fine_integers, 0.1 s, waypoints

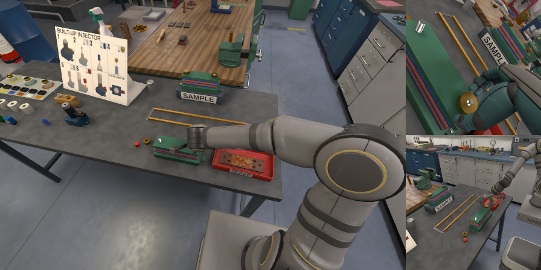R 374 295 94, 0 0 -100, 95 32 0, 44, tips 13 11 104, 18 68 105, 3 68 105. Base. Head 13 52. Camera 13 176 646, 60 14 -79, 23 -97 0
37406,29479,9359,-18313,-25501,-68,4375,1255,1129,10439,1798,6772,10499,342,6756,10508,0,0,0,2296,9100

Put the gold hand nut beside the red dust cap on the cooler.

37598,30818,13466,-18667,-25764,-2290,4368,1189,1048,10417,1778,6811,10497,338,6736,10503,50,4,7,2325,9109
